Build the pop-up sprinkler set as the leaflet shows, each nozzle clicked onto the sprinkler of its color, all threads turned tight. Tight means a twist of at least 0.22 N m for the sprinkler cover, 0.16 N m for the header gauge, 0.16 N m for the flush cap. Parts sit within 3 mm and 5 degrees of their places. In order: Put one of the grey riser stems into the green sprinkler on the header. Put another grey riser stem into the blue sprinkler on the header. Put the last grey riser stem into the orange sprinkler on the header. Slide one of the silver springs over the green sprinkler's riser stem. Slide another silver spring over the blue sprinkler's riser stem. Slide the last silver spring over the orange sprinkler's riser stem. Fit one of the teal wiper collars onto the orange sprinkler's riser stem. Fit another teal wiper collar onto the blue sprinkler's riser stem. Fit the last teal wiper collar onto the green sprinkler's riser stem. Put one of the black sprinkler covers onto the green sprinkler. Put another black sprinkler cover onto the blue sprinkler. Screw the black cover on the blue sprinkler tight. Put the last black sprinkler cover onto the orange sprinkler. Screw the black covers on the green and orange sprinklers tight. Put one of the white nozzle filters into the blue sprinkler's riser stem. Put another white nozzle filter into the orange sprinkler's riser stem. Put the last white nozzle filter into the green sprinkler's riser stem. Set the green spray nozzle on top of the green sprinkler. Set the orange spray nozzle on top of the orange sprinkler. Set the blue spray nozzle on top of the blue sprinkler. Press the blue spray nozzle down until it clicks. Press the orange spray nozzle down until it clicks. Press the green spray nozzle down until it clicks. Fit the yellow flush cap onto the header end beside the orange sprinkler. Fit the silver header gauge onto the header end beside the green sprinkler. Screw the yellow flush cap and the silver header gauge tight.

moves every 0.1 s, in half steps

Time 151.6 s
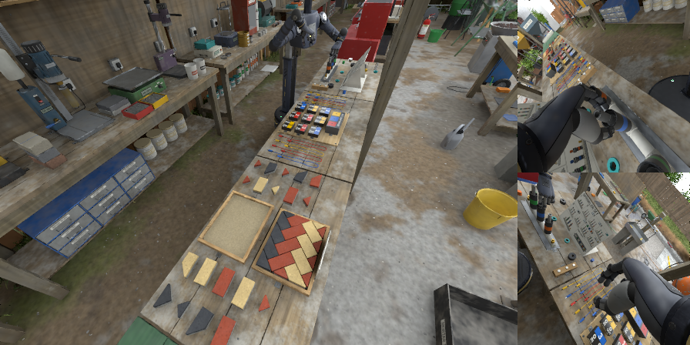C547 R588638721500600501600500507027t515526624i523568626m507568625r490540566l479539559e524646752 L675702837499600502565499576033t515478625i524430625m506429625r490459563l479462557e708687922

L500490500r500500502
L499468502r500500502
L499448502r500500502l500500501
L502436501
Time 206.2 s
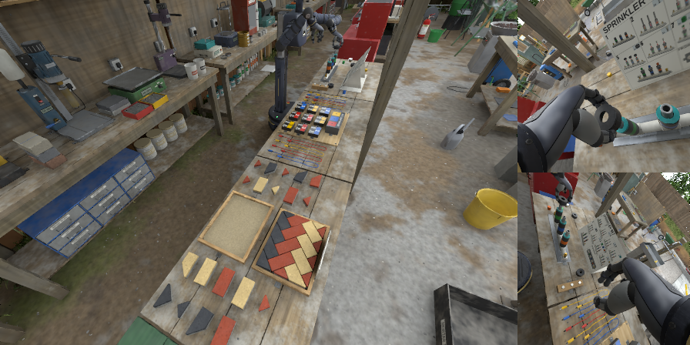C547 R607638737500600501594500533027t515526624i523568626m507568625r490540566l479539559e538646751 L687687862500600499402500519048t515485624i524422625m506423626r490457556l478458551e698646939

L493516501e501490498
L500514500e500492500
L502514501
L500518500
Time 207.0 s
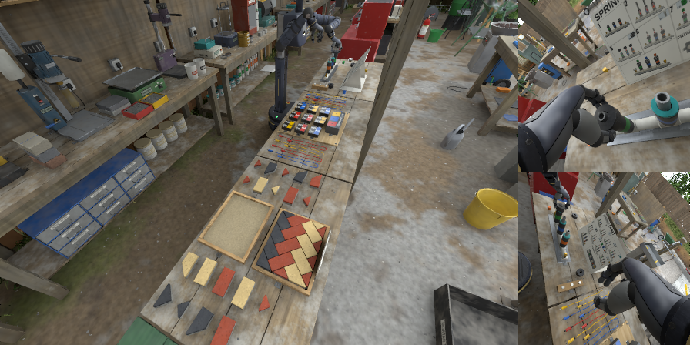C547 R607638737500600501594500533027t515526624i523568626m507568625r490540566l479539559e538646751 L687700862500600500402500519048t515485624i524422625m506423626r490457556l478458551e697650940

L500532500
L500514500
hold
L500506500
hold
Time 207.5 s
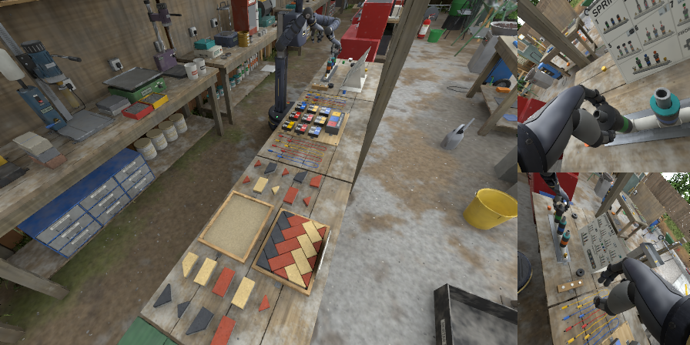C547 R607638737500600501594500533027t515526624i523568626m507568625r490540566l479539559e538646751 L687702862500600499402501518048t514486624i524423625m506423625r490457556l478458551e696653940

hold
L500506500502540501500e497480540
L500506500502582501500
L499506502500596500500
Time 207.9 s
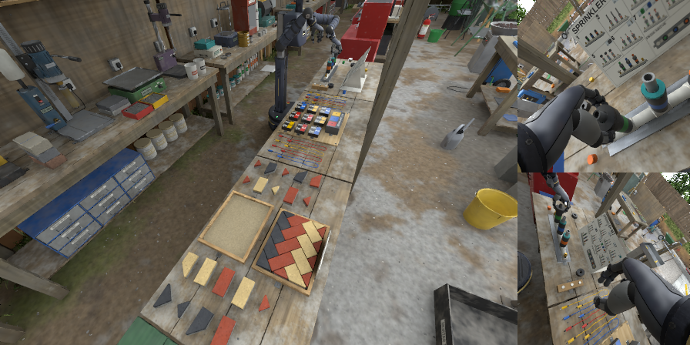C547 R607638737500600501594500533027t515526624i523568626m507568625r490540566l479539559e538646751 L687702862500600500416500554048t514486624i524423625m506423625r490457556l478458551e695649949

L499506502500596500500e477470586
L499506502500594500500
L499506502500588500500e484462545
L499506502499580502500
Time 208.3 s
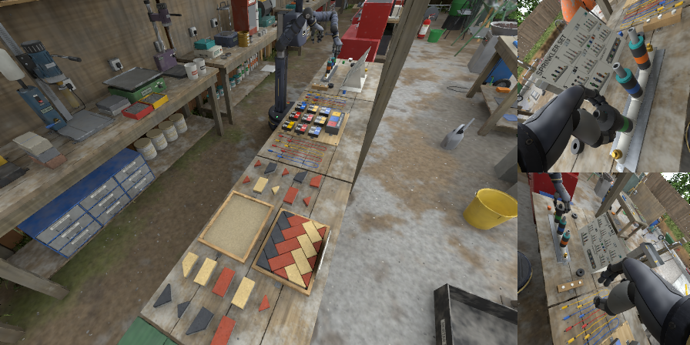C547 R607638737500600501594500533027t515526624i523568626m507568625r490540566l479539559e538646751 L687703862501600500469500595047t515485624i524423625m506423625r490457556l478458551e691641963

L499506502499574502500
L501504503500570500500
L501504503500570500500
L502504501500570500500e507514484
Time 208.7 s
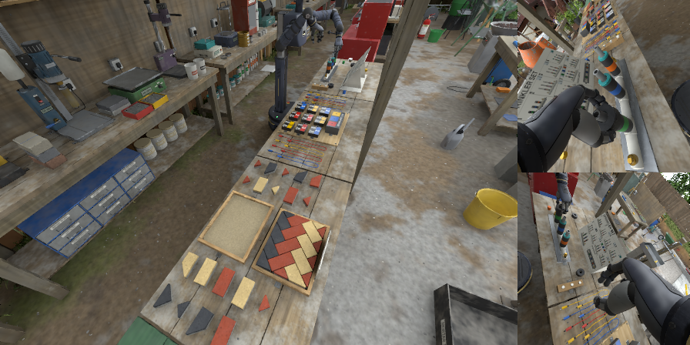C547 R607638737500600501594500533027t515526624i523568626m507568625r490540566l479539559e538646751 L687703862501600500521500598047t515485624i524423625m506423625r490457556l478458551e691637963

L502504501502572501500e510538474
L501504503502582501500
L501504503502594501500
L502504501502598501500
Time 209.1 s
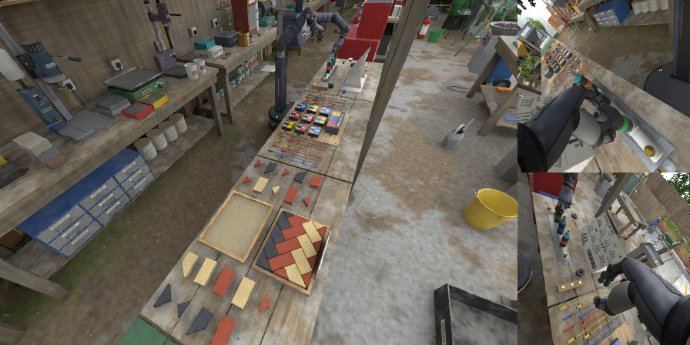C547 R607638737500600501594500533027t515526624i523568626m507568625r490540566l479539559e538646751 L687703862501600500575499566047t515485624i524422625m506423625r490457556l478458551e694644954

L502504501500598500500
L501504503500598500500e516504415
L502504501502590501500
L502504501502554501500
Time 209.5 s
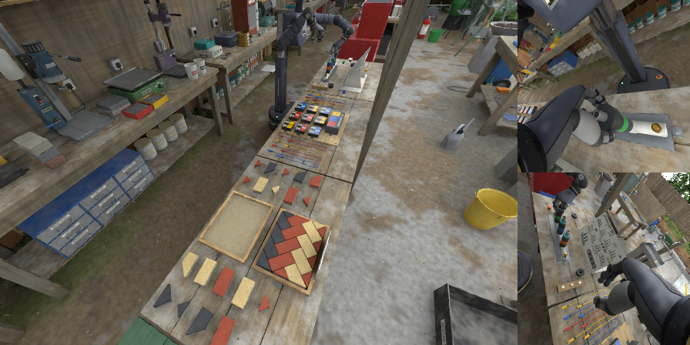C547 R607638737500600501594500533027t515526624i523568626m507568625r490540566l479539559e538646751 L686703862500600499600500505047t515485624i524422625m506423625r490457556l478458551e698646937

hold
hold
hold
L502502501t501488498i500507499m500507498
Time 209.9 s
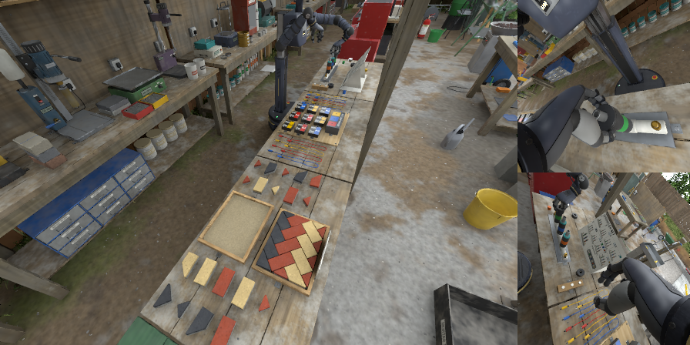C547 R607638737500600501594500533027t515526624i523568626m507568625r490540566l479539559e538646751 L686703862500600499600500503047t515485624i524422625m506422625r490457556l478458551e698646935

L502500501t501497500i500502500m500502500
Lt500501500i500499500m500499500
L502496501t500502500i500498500m500498500
L502480501t500503500i500497500m500497500
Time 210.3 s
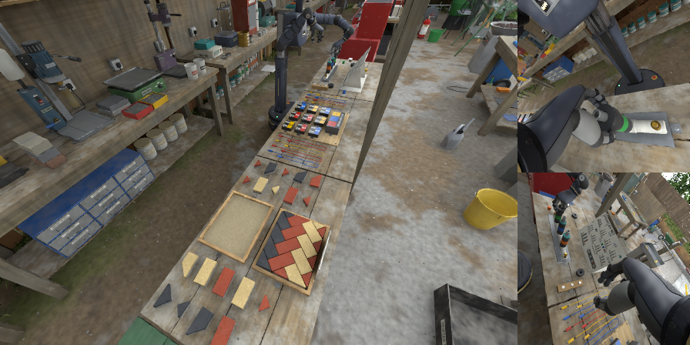C547 R607638737500600501594500533027t515526624i523568626m507568625r490540566l479539559e538646751 L687702862500600500600500503052t515487624i524420626m506420626r490457556l478458551e698646935

L502458501t500504500i500496500m500496500
L500438500i500496500m500495500r500500503l500501501e503466503
L502430501500496500500t500503500i500496500r500501504l501503503e503462503
L520444505500484500500t500505500i500495500m500495500r500502507l500502504e501474513
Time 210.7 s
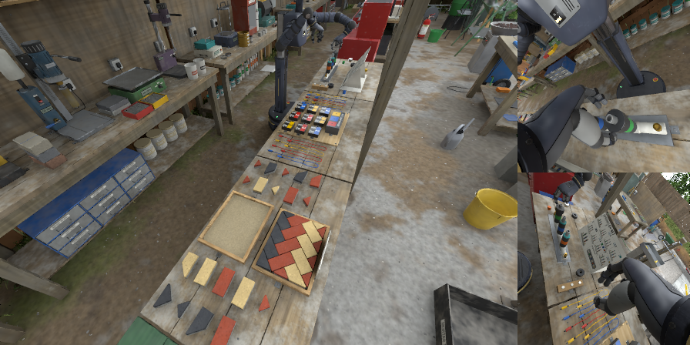C547 R607638737500600501594500533027t515526624i523568626m507568625r490540566l479539559e538646751 L688689862501600500600500505061t515491624i524415626m506415626r490458559l478460553e699640936

L540464509500472500500r500501504l501501506e498484523
L554480516500466500500r499499503l501501505e497488531
L562490517500464500500r500500502
L562498517500464500500r500500502l500500502
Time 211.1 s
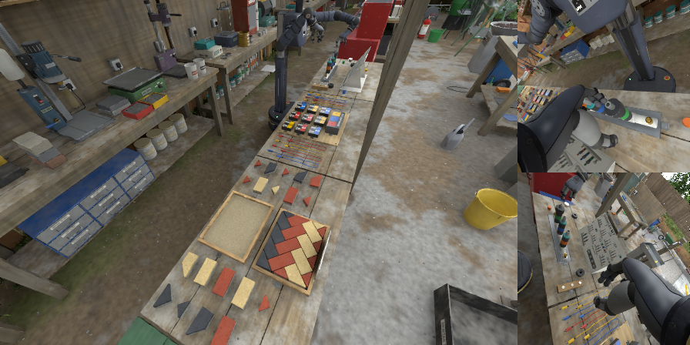C547 R607638737500600501594500533027t515526624i523568626m507568625r490540566l479539559e538646751 L700685865500600500595500531068t515495624i524412626m506412626r490458564l479461558e698637942

L561502515500464500500
L561512515500464500500r500501501l500500501
L561518516500466500500r500501501
L561524516500466500500
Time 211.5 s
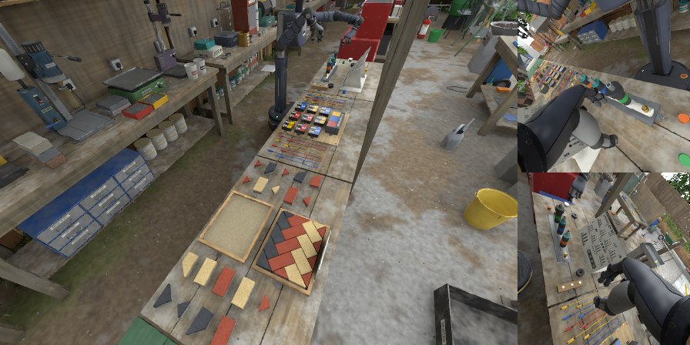C547 R607638737500600501594500533027t515526624i523568626m507568625r490540566l479539559e538646751 L713688869500600500583500555068t515495624i524412626m506412626r490459565l479461559e697639946

L557528515500464500500e494508517
L553534513501464498500e495506515
L552538512499464497500e495512515
L547542512498464499500e495516515
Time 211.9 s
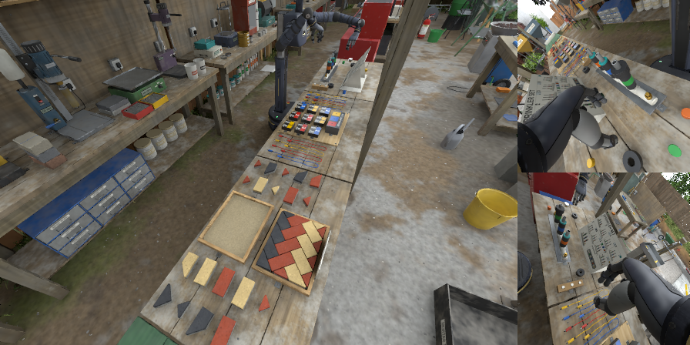C547 R607638737500600501594500533027t515526624i523568626m507568625r490540566l479539559e538646751 L725695872500600500565500576068t515495624i524412626m506412626r490459565l479461559e696641949

L547544512500464500500
L545546512500466500500
L543548511501466498500
L542550510501464498500
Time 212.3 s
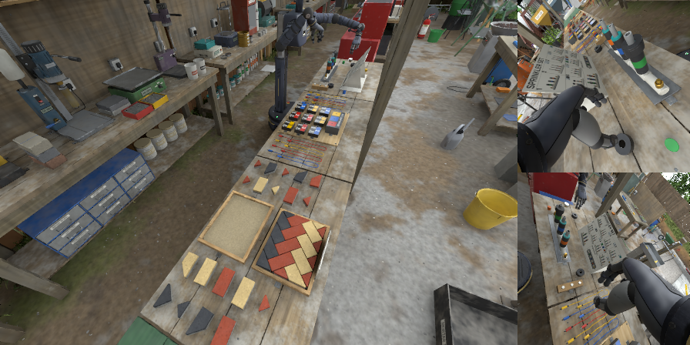C547 R607638737500600501594500533027t515526624i523568626m507568625r490540566l479539559e538646751 L735706874500600500542500591068t515495624i524412626m506412626r490459565l479461559e695645951

L539550511498464499500
L537550510498464499500
L535552509501464498500
L532554506501466498500e499514497
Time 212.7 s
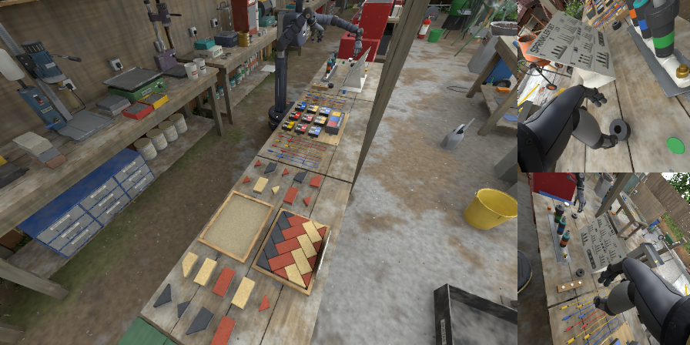C547 R607638737500600501594500533027t515526624i523568626m507568625r490540566l479539559e538646751 L743718877500600500515500599068t515495624i524412626m506412626r490459565l479461559e694650952

L530554507500466500500
L520550505498470499500
L512542503498476499500
L505522502500486500500
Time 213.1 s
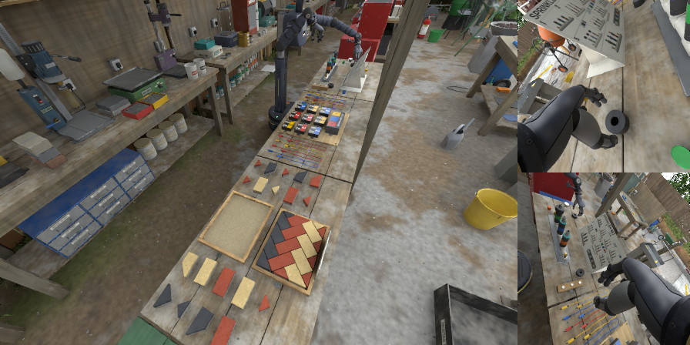C547 R607638737500600501594500533027t515526624i523568626m507568625r490540566l479539559e538646751 L747728878500600499495501600068t515495624i524412626m506412626r490459565l479461559e694654952

hold
L498500499
hold
L500502500
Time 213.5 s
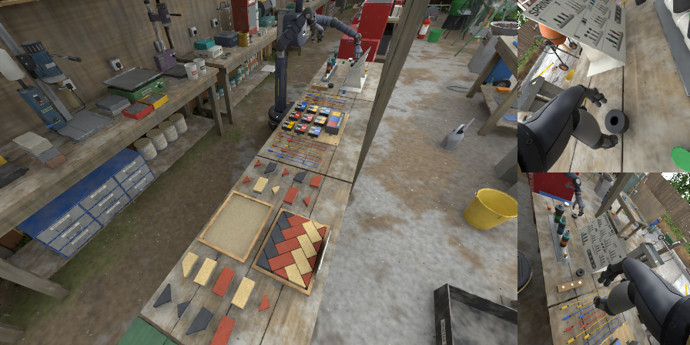C547 R607638737500600501594500533027t515526624i523568626m507568625r490540566l479539559e538646751 L747728878500600500494500600068t515495624i524412626m506412626r490459565l479461559e693654952

L497512501
L496522500
L498532499501500498500
L500538500
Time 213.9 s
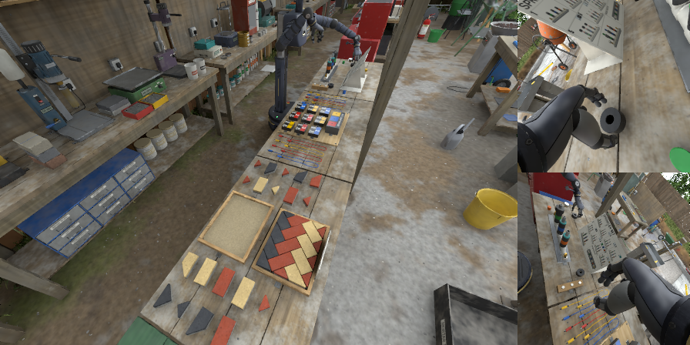C547 R607638737500600501594500533027t515526624i523568626m507568625r490540566l479539559e538646751 L747733878501600500494500600068t515495624i524412626m506412626r490459565l479461559e693657951

L500534500
L500524500t500495500i500503500m500504500
L500514500i500504500m500505500
L500506500t500495500i500504500m500505500
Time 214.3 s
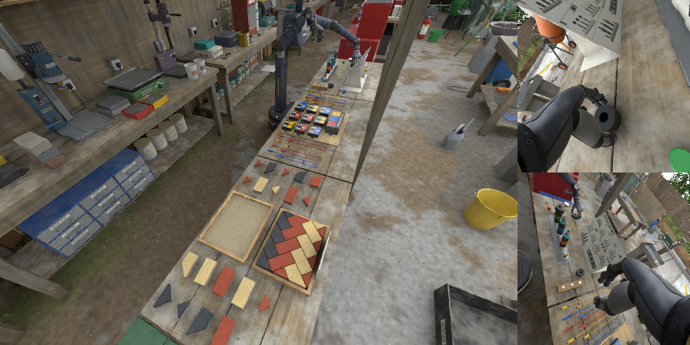C547 R607638737500600501594500533027t515526624i523568626m507568625r490540566l479539559e538646751 L747738878501600500494500600060t515491624i524415626m506416626r490459565l479461559e693660949

L500502500t500495500i500505500m500505500
Lt500495500i500505500m500505500
Lt500496500i500505500m500505500
Lt500496500i500505500m500506500
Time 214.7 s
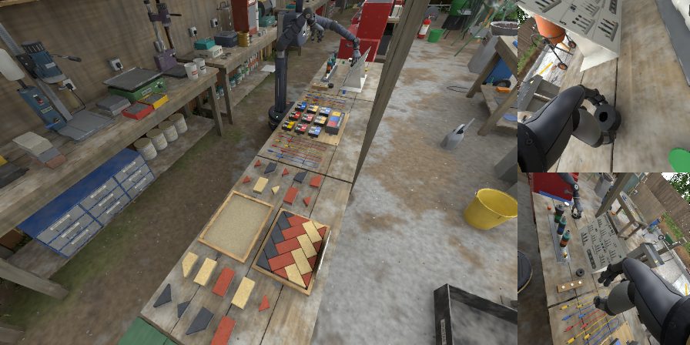C547 R607638737500600501594500533027t515526624i523568626m507568625r490540566l479539559e538646751 L747738878501600500494500600051t515487624i524421626m506421626r490459565l479461559e693660949

Lt500501500i500505500m500501500
Lt500499500i499501500m500501499
Lt501491499i499502499m500503498r500500499l500500499
Lt501484498i499505499m500507498r500500497l501500497
Lt501481497i499508499m500509498
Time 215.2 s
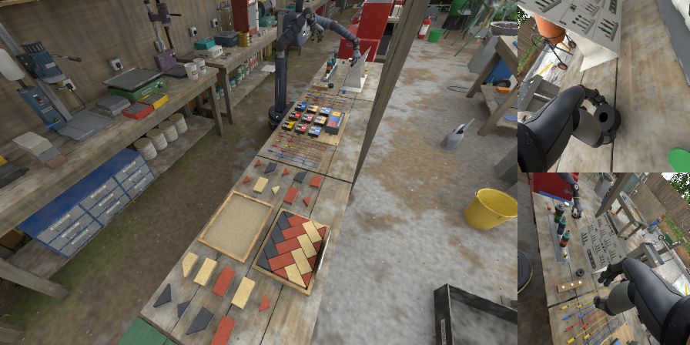C547 R607638737500600501594500533027t515526624i523568626m507568625r490540566l479539559e538646751 L747738878501600500494500600049t515486624i524422625m506422625r490459564l479461558e693660949

Lr500500497l501499497
L500496500i499509499m500510498r500500497l501500497
L499482497500498500500l500500498
L496464494500494500500r500500497l500500498e504470515
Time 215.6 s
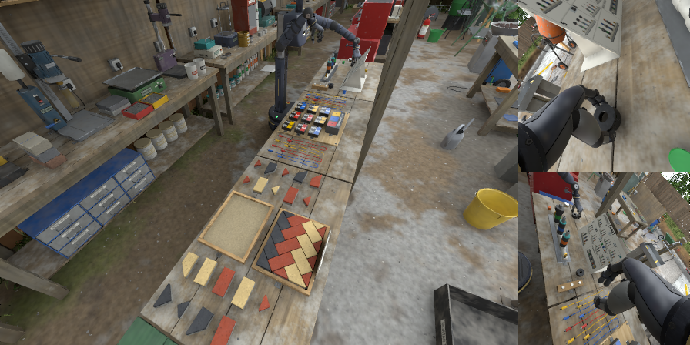C547 R607638737500600501594500533027t515526624i523568626m507568625r490540566l479539559e538646751 L747737877501600500494500600047t515485624i524423625m506423625r490460560l479461555e693659949

L484450482500486500500
L468444468500478500500r500499497l500499498
L455442453500470500500
L449440444499466502500
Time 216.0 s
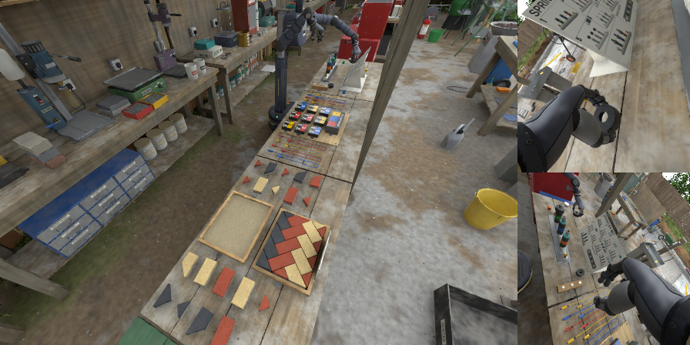C547 R607638737500600501594500533027t515526624i523568626m507568625r490540566l479539559e538646751 L741725871501600500478500598047t515485624i524423625m506423625r490459557l479460552e694649954

L443442441499466502500r499499499l500499499e510430492
L443446441499468502500e509446484
Re500500500 L440448442499466502500e507474484
L437446445501464503500t500482497i500509499r500499499l500499499e506484483
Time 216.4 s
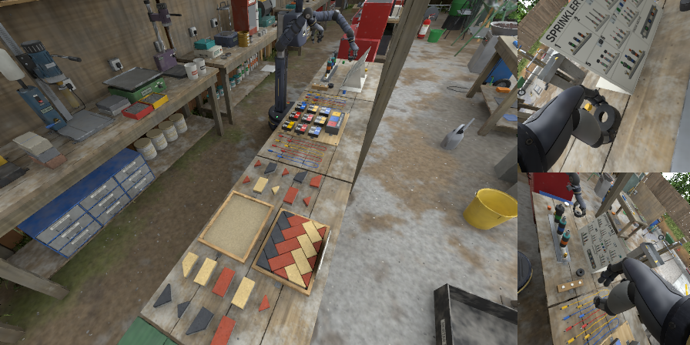C547 R607638737500600501594500533027t515526624i523568626m507568625r490540566l479539559e538646751 L728713858500600500455500589047t515485624i524423625m506423625r490458557l478459552e696638952

L434442451500464500500
L430444455500464500500
L428444461499464502500
L426444464499466502500
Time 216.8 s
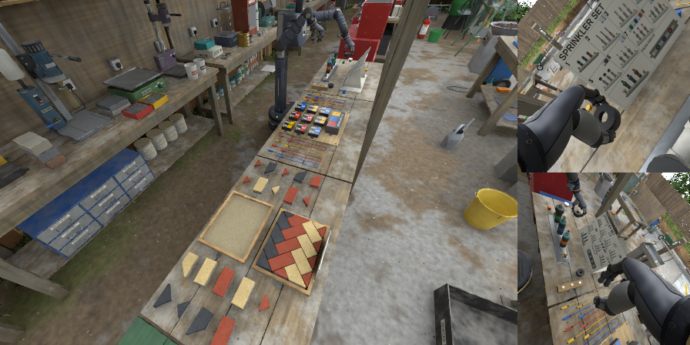C547 R607638737500600501594500533027t515526624i523568626m507568625r490540566l479539559e538646751 L713701848500600500432500574047t515485624i524423625m506423625r490457556l478458551e697634946

L423444472500466500500
L420446477502464501500e506470437
L419450481501466503500e504468434
L420452482499468502500e499464429
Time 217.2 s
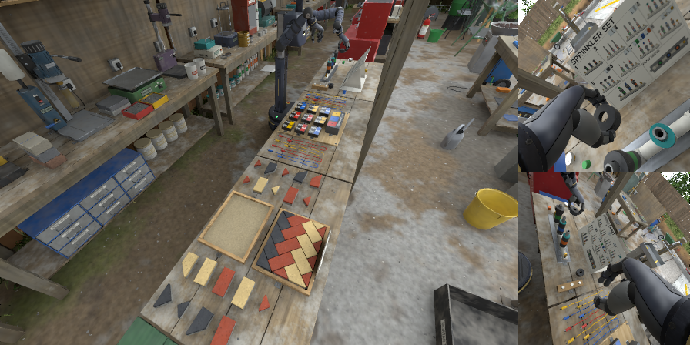C547 R607638737500600501594500533027t515526624i523568626m507568625r490540566l479539559e538646751 L695688843500600500416500554047t514485624i524423625m506423625r490457556l478458551e699628933

L426462484502470501500e497470429
L436472486502474501500e493472429
L449492490502480501500e492478444
L466508493500486500500
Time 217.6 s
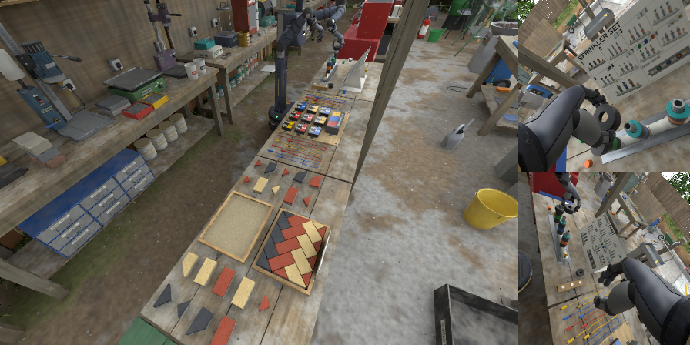C547 R607638737500600501594500533027t515526624i523568626m507568625r490540566l479539559e538646751 L681683840500600500407500536047t514485624i524423625m506423625r490457556l478458551e697622919

L484510497500492500500
hold
hold
hold
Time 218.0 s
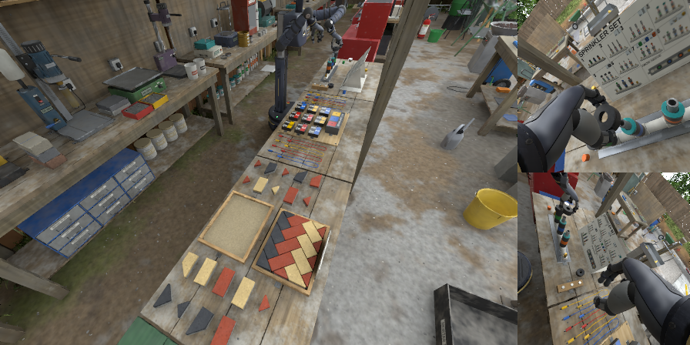C547 R607638737500600501594500533027t515526624i523568626m507568625r490540566l479539559e538646751 L679684839500600500406500533047t514485624i524423625m506423625r490457556l478458551e697623916

L487508494t502482498
L477514487
L477516487
L484516491
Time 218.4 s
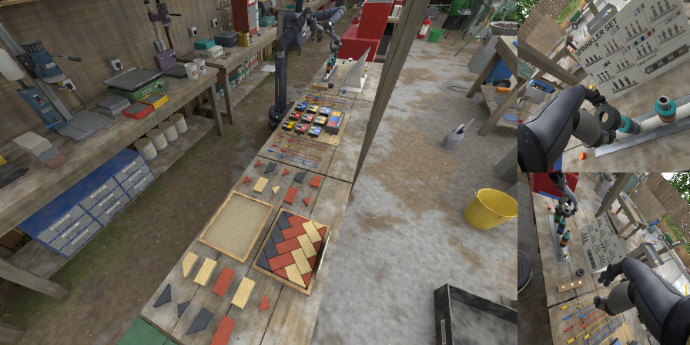C547 R607638737500600501594500533027t515526624i523568626m507568625r490540566l479539559e538646751 L675686837500600500406500533047t515485624i524423625m506423625r490457556l478458551e696624912

L493516497499500502500
L500514500
L502514501
L500518500
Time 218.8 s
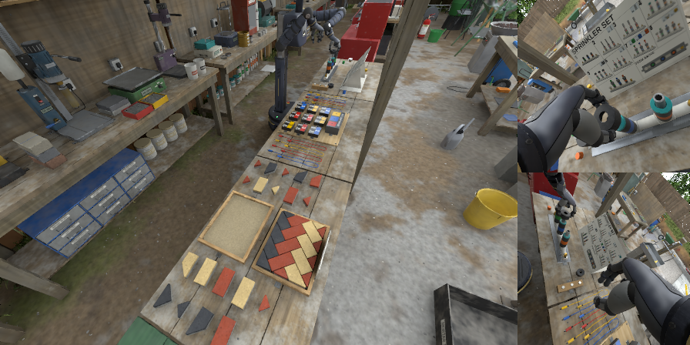C547 R607638737500600501594500533027t515526624i523568626m507568625r490540566l479539559e538646751 L675690837499600500406500533047t515485625i524423625m506423625r490457556l478458551e697627911

L498532499
L498544499e500520491
L497550501e500520491
L499548502
